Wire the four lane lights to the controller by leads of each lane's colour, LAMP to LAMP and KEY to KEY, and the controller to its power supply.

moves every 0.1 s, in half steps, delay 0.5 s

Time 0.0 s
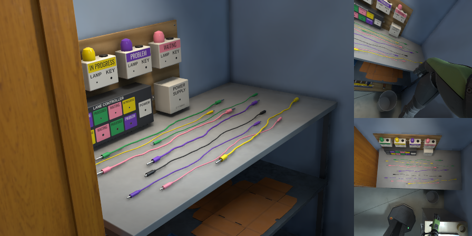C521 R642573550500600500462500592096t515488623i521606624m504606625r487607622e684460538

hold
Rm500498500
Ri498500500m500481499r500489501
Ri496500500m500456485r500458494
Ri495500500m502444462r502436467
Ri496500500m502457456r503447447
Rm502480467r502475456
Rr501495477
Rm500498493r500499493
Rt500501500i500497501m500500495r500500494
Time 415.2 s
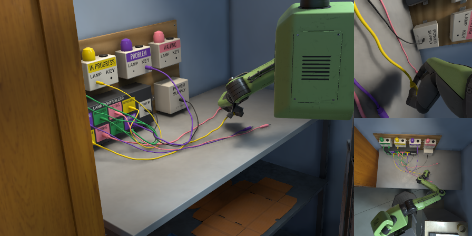C521 R548645636546573550432494573003t518534606i518559608m506545563r490543556e609577607

R432442450511448491500t501510494i503488493e487486506
R440448459513454494500t501511494i503486492e478470505
R450456466513460494500t501513493i502485491e470456507
R460466471512468495500t501512494i500486492
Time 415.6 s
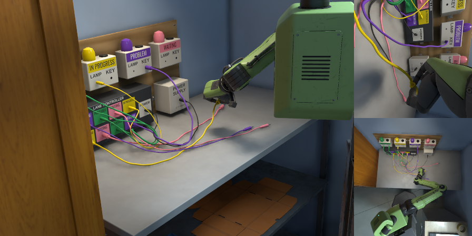C521 R530628625525567570407497536003t518534606i518559608m506545562r490543556e599562614

R474476478506480498500t501507496i501490494
R489488491503492500500t501504498i499493496
hold
R500502500500500500500i501493496
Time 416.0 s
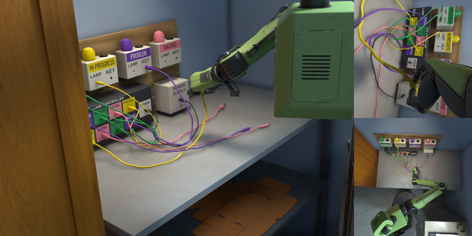C521 R516616615503560580400502502003t518534605i520559608m506545562r490543556e594555616

hold
hold
hold
hold
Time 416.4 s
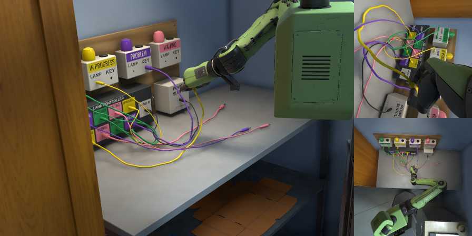C521 R508609610488554583402506482003t517534606i519559608m506545562r490543556e590549617

hold
R482492484495490504500
R463484468489480509500
R455480459488476510500
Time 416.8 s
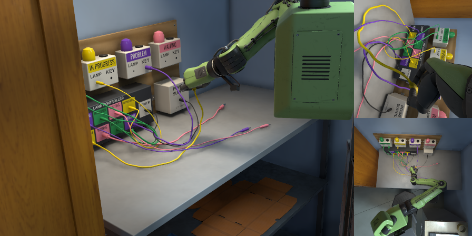C521 R509610610488555583402506482003t518534606i519559608m506545562r490543556e591550617

R458480459488474510500
R465482461491476511500
R474484469492482509500
R485490482494490505500
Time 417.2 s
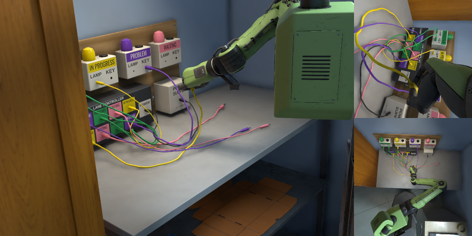C521 R506609608483556581403503477003t518534606i519559608m506545562r490543556e590549617

hold
hold
hold
hold
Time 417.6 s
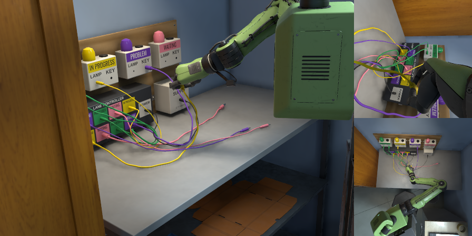C521 R498605600467560573407495463003t518534606i519559608m506545562r490543556e590548617

hold
B500500505
B500500519
B500500538
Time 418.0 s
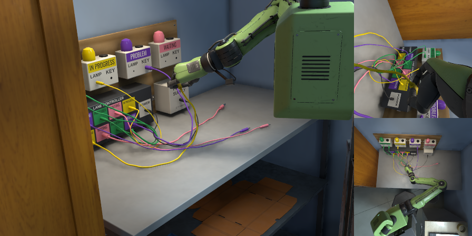C521 R496604598463561570409492459003t518534606i519559608m506545562r490543556e590547617

R497500497 B500500552
R497500497500498500500 B500500557
B500500552
B500500538
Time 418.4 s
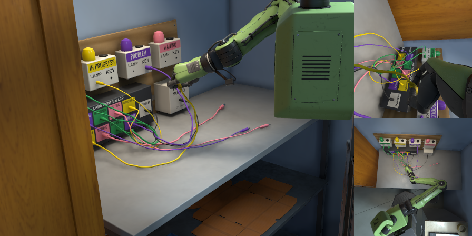C521 R495604597462561569410492458003t518534606i519559608m506545562r490543556e590548617

R501498502500500500500 B500500519
hold
R501500502
hold
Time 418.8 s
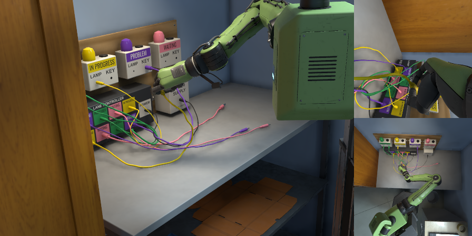C521 R481604584453561564416492446003t518534606i519559608m506545562r490543556e572548616

hold
hold
R480500522502502499500
R457500549503502500500
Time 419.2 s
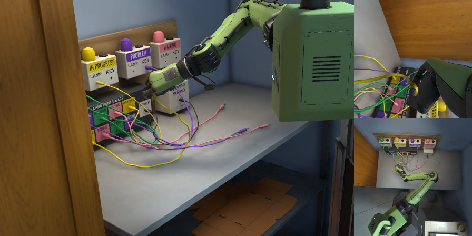C521 R474604576449561560420492440003t518534606i519559608m506545562r490543556e563547615

R439500564
R436500570498496501500t501505497i501492495
R439500564494490500500
R446502553489484496500t501507496i502490494
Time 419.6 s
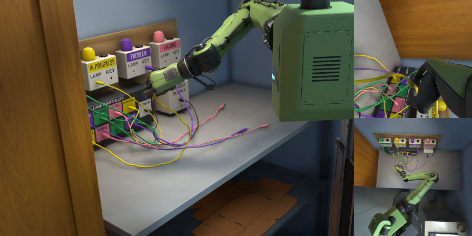C521 R474604577449561560420492441003t518534606i519559608m506545562r490543556e563548615

R457504536484480493500t500506497i502491495
R468504524479476491500t500507496i502491494
R479502518478476490500t501509495i502489493
R489498517480476488500t500507496i501491494
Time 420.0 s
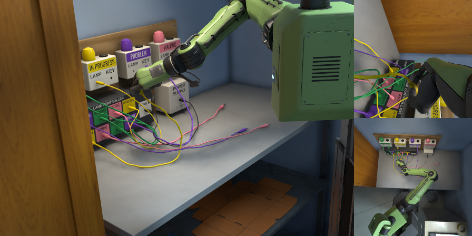C521 R462604591448561560421492440003t518534606i518559608m506545562r490543556e559540614

R494494521483478486500t501509495i502489493
R496490527486484483500t501510494i502488492
R491488536494492477500t500506497i501491495
R485486541502500475500t500504498i498493496
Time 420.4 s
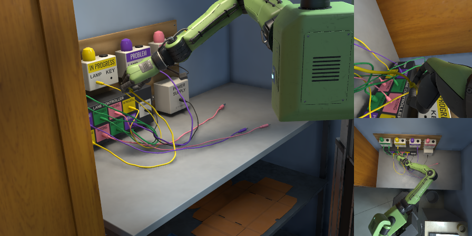C521 R453605598444570544430488429003t518534606i519559608m506545562r490543556e556536613

R478488539508504475500t501503499
R477492532509506479500
R484496518508504488500
hold
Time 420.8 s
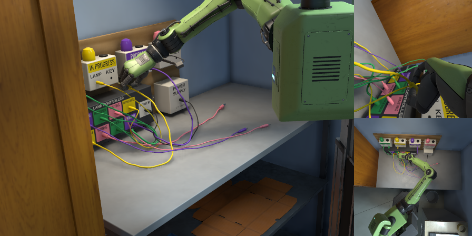C521 R452604603448581527439487422002t518534605i524558607m506545562r490543556e553531611

hold
hold
hold
hold
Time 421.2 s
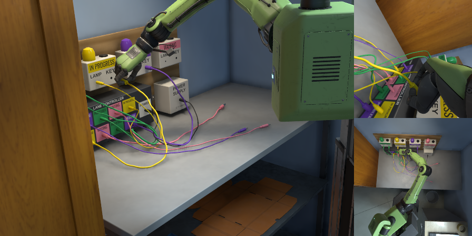C521 R449603610461586532436500423003t518534606i518559608m506545562r490543556e541521604

hold
R500498497
hold
hold
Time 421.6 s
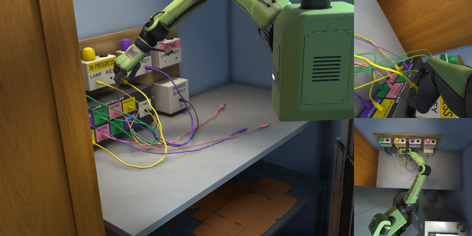C521 R448603611463587534436502423003t518534606i518558608m506545562r490543556e539520603

hold
R495502507505500496500
R491506511506502492500
R486508512509502489500
R485506510509502492500
R489504509508500494500
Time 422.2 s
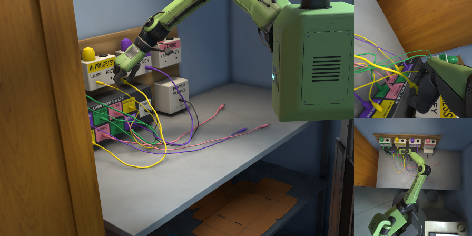C521 R448602611463587534436502423003t518534606i518558608m506545562r490543556e539520603

R494502508505500496500
R494500505505500496500
R494498505
R495500504503500497500
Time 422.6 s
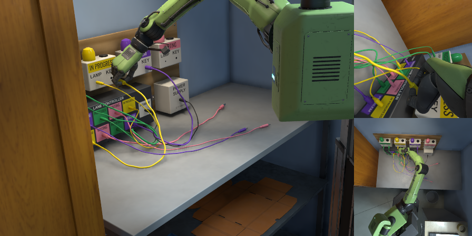C521 R446603613467587537435508424003t518534606i518558608m506545562r490543556e534519600

R497500503
R498498501
R498496501
R499492498498500501500
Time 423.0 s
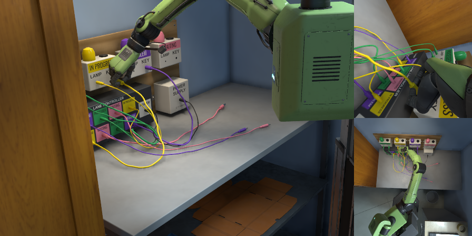C521 R444604615470586541436514425003t518534606i518558608m506545562r490543556e530518598

R499488498
R499490498
R497494500
hold
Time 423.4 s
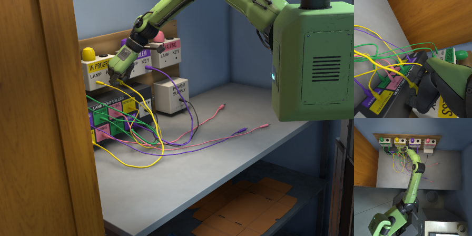C521 R444604615471586542436515425003t518534606i518558608m506545562r490543556e529518597

R498498501
hold
hold
hold
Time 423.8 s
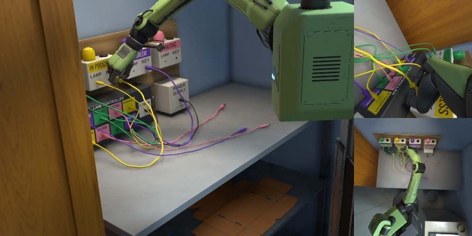C521 R443602615470586542436514425003t518533606i518559608m506545562r490543556e529517597

Rt499505497
hold
R501500502
hold
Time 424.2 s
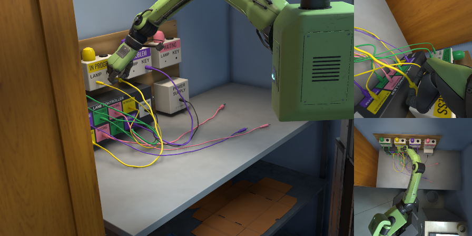C521 R443602615471586542436515425003t518533606i518558608m506545562r490543556e529517597

hold
hold
hold
R497500500500502500500t500508496i502490494
R496500501500504500500
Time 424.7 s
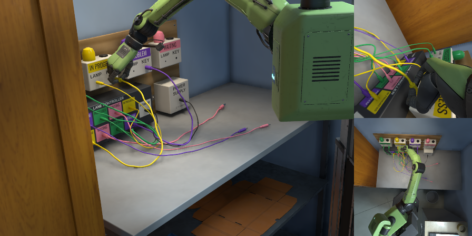C521 R443602615471586542436515425003t518533606i518559608m506545562r490543556e529517597

R492500506502504499500t500511495i503487494
R491500511505502496500
R486500512506500495500t500512494i501487493
R485500510506498495500t500515492i496487492
Rt501518490i495486491
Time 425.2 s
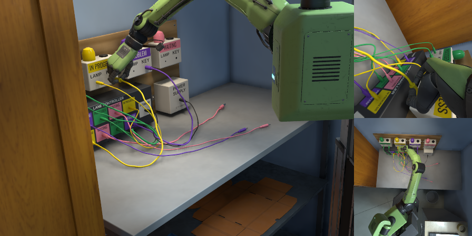C521 R443602616471586542435515425003t518533606i518559608m506545562r490543556e529517597

R492500506502500499500t502520488i496483489
Rt504522485i501480486
Rt504524484i504478484
hold
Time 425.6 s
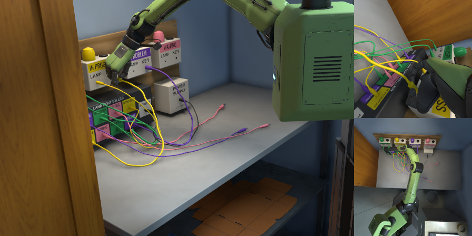C521 R441602617474585545435519427002t518533606i527556608m506545562r490543556e526518595

hold
R495498504503500503500
R494498505507498505500
R492498506508498506500
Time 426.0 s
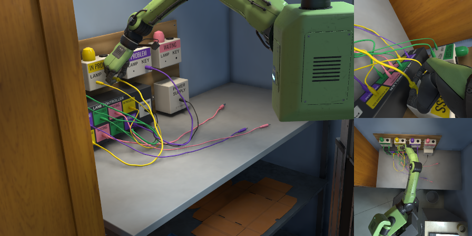C521 R440602618475585546435520427002t516534607i519558608m506545562r490543556e524518594

R492500509508498506500
R492500509507498505500
R491498508507500505500
R489498509508500506500
R491498511508498506500
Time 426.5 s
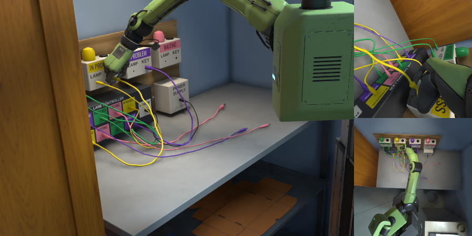C521 R440602618474585546435520426002t516534607i519558608m506545562r490543556e524518594

R489498512508498506500
R488498510508500506500
R486496512508500506500
R486496514509500505500
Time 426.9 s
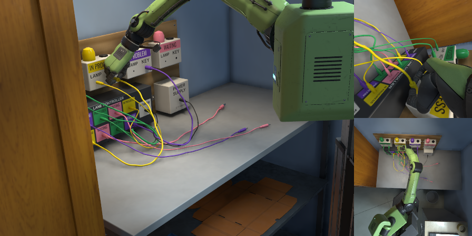C521 R440602618470581550436522426002t518534606i519558608m506545562r490543556e525518594

R484496516507500502500t502522486
R482496515506500500500
R479496518506502498500
R477494519507502499500
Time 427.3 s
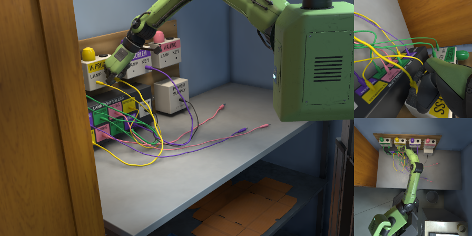C521 R440602619466578553436523426002t519534605i519558608m506545562r490543556e525518595

hold
R483496514
hold
hold
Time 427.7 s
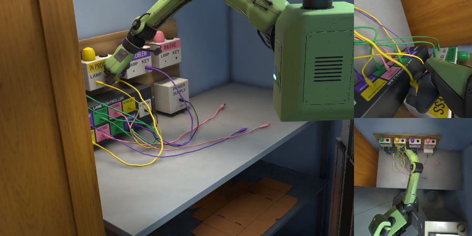C521 R439602619465575556437525426001t520535604i519557608m506545562r490543556e525518594

Rt500512495i502487493
Rt500500499i500499500
Rt500498500i500501500
Rt500497500i499502500
Rt499496501i499503499
R485498513499504498500i499503500
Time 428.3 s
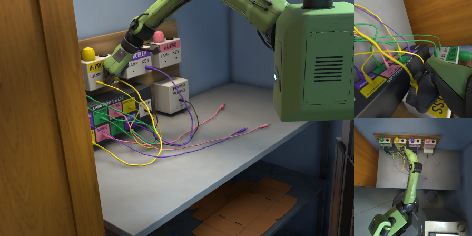C521 R438602620465574557438527427001t520535604i519558608m506545562r490543555e523518593

Rt499497500i499503500
Rt500499499
R491498511497504500500t500501499
R498498504494504502500t500502500
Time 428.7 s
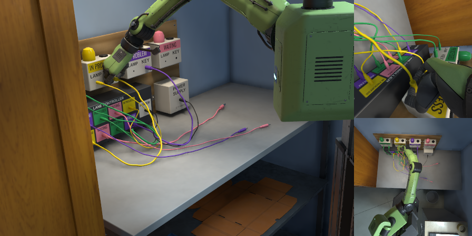C521 R438602620465574558438528427004t521533604i519559608m506545562r490542555e523518593

R506498498491504505500r501501502
R515498493488502505500
R521498485488500505500
R522498479490498506500t499500501i500501500m500499504r500498503
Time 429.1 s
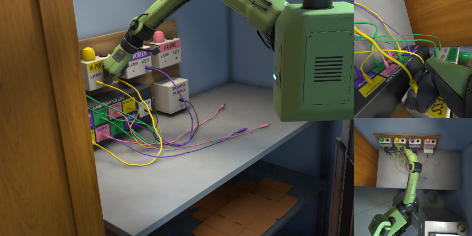C521 R437602620464573558438528427009t520529605i518562608m506545562r490542554e523518593

R517500483494498505500t498499501m500498507r499499505
R506500492497498503500m500499508r499499505
Rt498499501m500499507r500499506
Rm500500505
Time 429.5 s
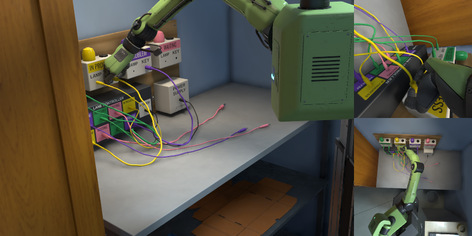C521 R439602620462575555436522426008t520531605i518563608m506545562r490543556e528517596

Rr500499504
Rt499505500i500495500m500500502
Rt500505500
R500500500i500495500
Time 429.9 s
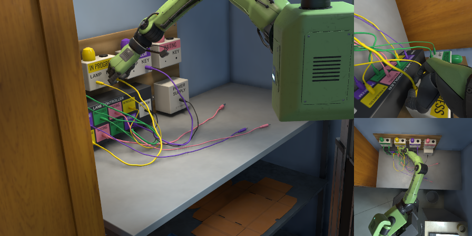C521 R442602617459576551437516424008t519530606i518564608m506543569r490542560e533518600

Ri500496500
Rt500498500i500499500
Rt501504497i502493496m500500499r500500499
Rt501510494i502488493m500500497r500500497
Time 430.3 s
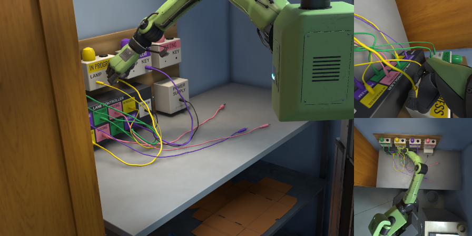C521 R442602617459576551437517424007t518531606i518563608m506543574r490541565e533518600

Rt502513492i503487491
Rt501514493i503486492m500500497r500500497
Rt501513493i503487493m500500497r500500497
Rt500511494i502488494m500500497
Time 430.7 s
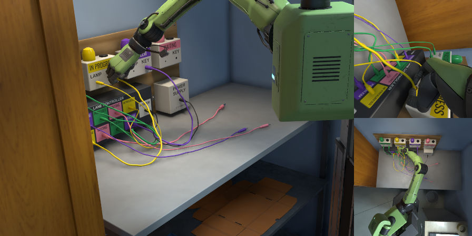C521 R442602617459576551437517424002t518534607i518559609m507543574r490541566e533518600

Rm500500497r500500497
Rt500509495i502490495m500500497r500501497
Rt500506497i500493496m500500497
Rt499505498i499494497m500500497r500501497
Rt499503499i498496498m500500497r500501498
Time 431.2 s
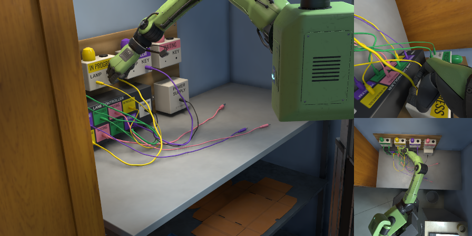C521 R442602616459576551437516424000t519537605i519555607m507543570r490541562e533518600

R497498503i500497498m500501498
R494498508503500497500t500502500i500497499m500501500r500500501
R491498511505500496500t500501500i501498499m500501502r500500502
R487498513505500496500m500500504r500499503
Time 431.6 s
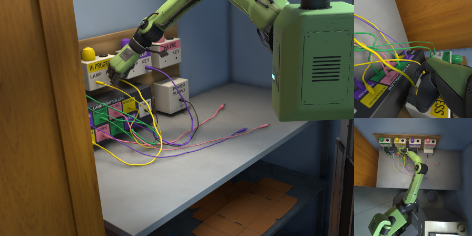C521 R442602617459576551437516424000t519537605i521554607m507543566r490541558e533518600

R484500516505502496500m500500504r500499503
R483500517505502496500t499500501i500498500m500499504r500499504
R486498514506500498500
R487498516t499503500i500496499
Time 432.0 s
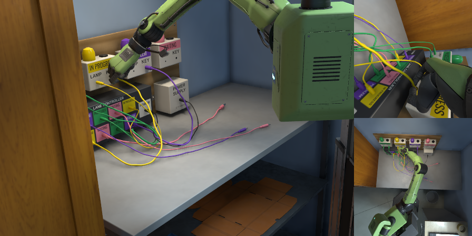C521 R442602617460576551437517424000t518537605i519555608m507544564r490542556e532518599

R487498516m500501498r500500498
Rt498504500m500500497
hold
R493498514500502503500t498503500i500498500
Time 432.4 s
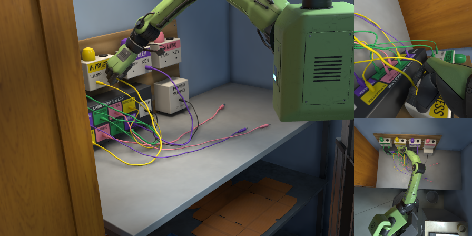C521 R441602617462576553438522425000t520536605i520554607m507544568r490541560e528517597

R499498508497502505500t498498502i499504501m500500503r500500502
R503498503494502505500t498493503i498511501m500500506r500499505
Rt498492501i498513501m499500506r500500506
R503486495494498502500t498490502i498512501m499500505r500499504
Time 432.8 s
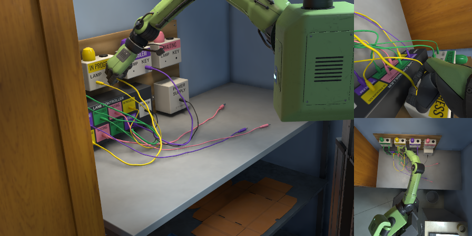C521 R441602617462575554438523425000t520536605i520554607m507544567r490541560e528517596

R508464478488490507500t499495500i499505500r500500502
R511448470484486509500i500501500
R510444471482486507500
R505456481487490503500i500499500
